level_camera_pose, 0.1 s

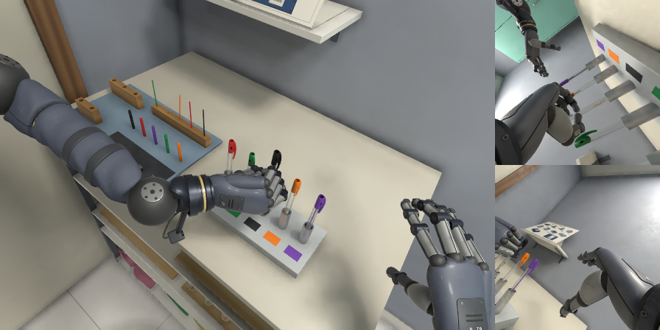R 257 372 215, -6 43 90, -3 -90 43, 96, tips 15 -12 123, 21 106 124, 4 106 125, -13 107 122, -28 104 102. L 81 407 366, 56 11 82, -83 1 56, 0, tips 18 -36 106, 19 -54 108, 6 -44 64, -10 -42 58, -22 -41 52. Base. Camera 553, 6 72 69, 100 -8 0
R564593304494543590497410543096t500500500i500500500m500500500r500500500l500500500 L520602342556511582417501556000t500500500i500500500m500500500r500500500l500500500 B500500500

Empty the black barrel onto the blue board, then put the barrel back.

L520598342556511582417501556000t501497499i500504498r500501500l501500500
